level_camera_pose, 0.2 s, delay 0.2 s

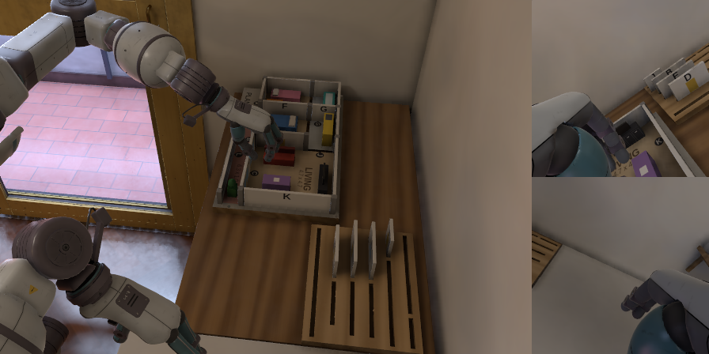R -166 792 429, 0 100 -1, 93 -1 -38, 119, tips 21 -14 152, 30 130 154, 6 130 155. L -12 919 1035, 21 98 0, -97 21 13, 17, tips 21 -39 153, 30 -77 155, 5 -76 154. Base. Camera 1042, 0 70 72, 100 0 0
R459698357500600499593499462119t500500500i500500500m500500500 L497730509521598500403521513017t500500500i500500500m500500500 B500500500

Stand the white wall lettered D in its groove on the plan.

R459698357500600499593500462119 L513730487526596509404525515017t500500501
